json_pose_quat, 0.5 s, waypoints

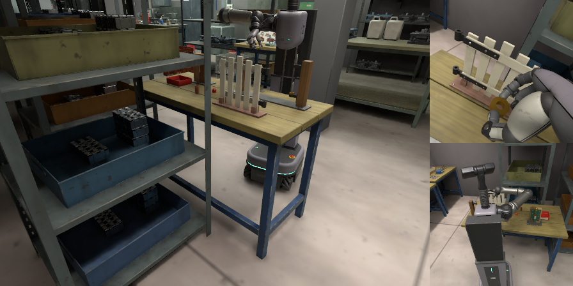R 498 -34 1076, 12 45 -88, 97 -26 0, 11, tips 15 23 91, 15 54 92, 6 37 54, -9 36 48. Base. Camera 1881 516 1273, -77 -45 -46, -51 86 1
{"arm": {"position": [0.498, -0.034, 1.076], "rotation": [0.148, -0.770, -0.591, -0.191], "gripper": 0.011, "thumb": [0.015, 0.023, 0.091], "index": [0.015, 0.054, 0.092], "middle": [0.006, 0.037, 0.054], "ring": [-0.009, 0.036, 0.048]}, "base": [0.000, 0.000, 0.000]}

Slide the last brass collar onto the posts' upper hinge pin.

{"arm": {"position": [0.503, 0.101, 1.076], "rotation": [0.150, -0.761, -0.602, -0.192], "gripper": 0.000, "thumb": [0.014, 0.026, 0.089], "index": [0.016, 0.048, 0.089], "ring": [-0.009, 0.036, 0.047]}}
